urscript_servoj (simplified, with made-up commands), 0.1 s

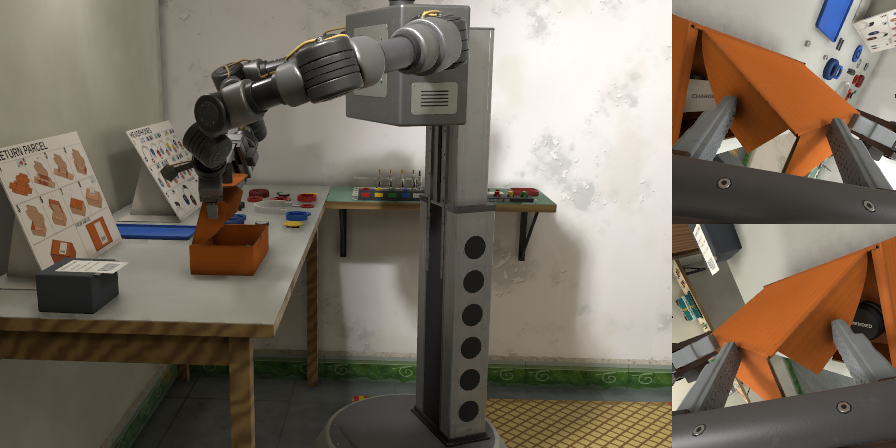R joints 74 35 -105 122 -19 -37 -2, 491 -37 172, 43 65 -62, -35 -52 -78, 83. L joints 81 35 -103 84 -37 34 -44, 551 101 173, -16 -75 -64, -13 -62 77, 83. Torso joints 813. Base. Camera 816 1666 459, -32 -92 -22, -94 33 0
right: servoj([1.2998, 0.6159, -1.8244, 2.1313, -0.3252, -0.6457, -0.0336])
right: rq_move(62)
left: servoj([1.4209, 0.6147, -1.7922, 1.4688, -0.6531, 0.5947, -0.7688])
left: rq_move(63)
set_torso([0.813])
set_base([0.000, 0.000, 0.0000])

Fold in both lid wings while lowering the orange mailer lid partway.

right: servoj([1.2957, 0.6231, -1.8267, 2.1024, -0.3161, -0.5522, -0.1001])
right: rq_move(64)
left: servoj([1.4343, 0.5772, -1.8349, 1.4137, -0.6701, 0.6768, -0.8504])
left: rq_move(65)
set_base([0.000, 0.000, 0.0002])
